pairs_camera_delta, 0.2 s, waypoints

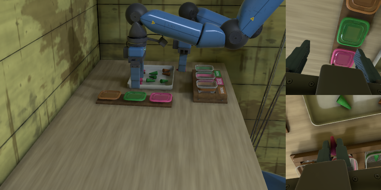R 158 -111 1422, -7 92 38, 12 -37 92, 16. L -18 -55 1229, 1 92 38, 12 -38 92, 94. Base. Camera 520, -1 -93 -38

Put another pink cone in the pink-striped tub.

R: position x=+54 y=+0 z=-4 rotation rx=+0.4 ry=-1.0 rz=+1.1 grip=-1 | L: position x=+0 y=+0 z=+0 | base forward=+0 left=+0 turn_left=+0.0
